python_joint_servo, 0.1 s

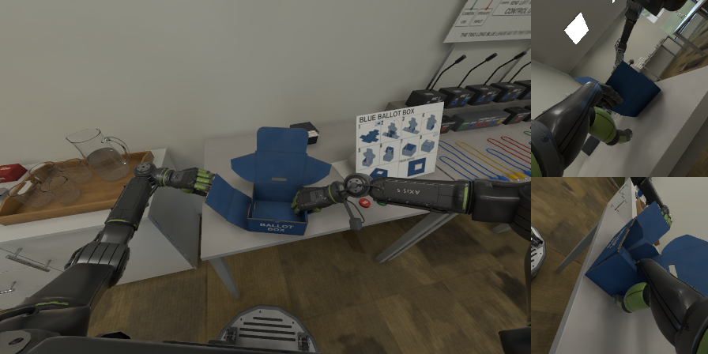R joints 87 46 -115 101 -61 27 114, 453 -105 27, 19 10 -98, -4 99 10, 5, tips 12 38 123, 21 57 125, 4 58 125, -12 57 123, -27 59 109. L joints 35 31 -11 58 115 -101 -104, 487 223 78, 12 -72 -68, 25 69 -68, 57, tips 15 -11 124, 21 -83 125, 4 -83 125, -13 -84 122, -28 -86 109. Torso joints 363. Base. Head 3 46. Camera 102 6 573, 69 4 -72, 6 -100 0
right.servo_j([1.522, 0.812, -2.003, 1.756, -1.072, 0.473, 1.987])
right.gripper.move(0.005)
right.move_thumb(0.012, 0.038, 0.123)
right.move_index(0.021, 0.057, 0.125)
right.move_middle(0.004, 0.058, 0.125)
right.move_ring(-0.012, 0.057, 0.123)
right.move_little(-0.027, 0.059, 0.109)
left.servo_j([0.611, 0.550, -0.188, 1.016, 1.999, -1.764, -1.822])
left.gripper.move(0.057)
left.move_thumb(0.015, -0.011, 0.124)
left.move_index(0.021, -0.083, 0.125)
left.move_middle(0.004, -0.083, 0.125)
left.move_ring(-0.013, -0.084, 0.122)
left.move_little(-0.028, -0.086, 0.109)
torso.move(0.363)
base.move(0.000, 0.000, 0.000)
head.move(0.060, 0.804)

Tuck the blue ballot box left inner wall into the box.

right.servo_j([1.529, 0.802, -2.020, 1.758, -1.091, 0.459, 2.007])
right.gripper.move(0.000)
right.move_thumb(0.016, 0.062, 0.112)
right.move_index(0.020, 0.041, 0.118)
right.move_middle(0.004, 0.054, 0.123)
right.move_ring(-0.012, 0.053, 0.121)
right.move_little(-0.027, 0.058, 0.108)
left.servo_j([0.588, 0.529, -0.180, 1.131, 2.013, -1.715, -1.735])
left.gripper.move(0.059)
left.move_thumb(0.015, -0.010, 0.124)
left.move_middle(0.004, -0.085, 0.125)
left.move_ring(-0.013, -0.085, 0.122)
left.move_little(-0.027, -0.087, 0.109)
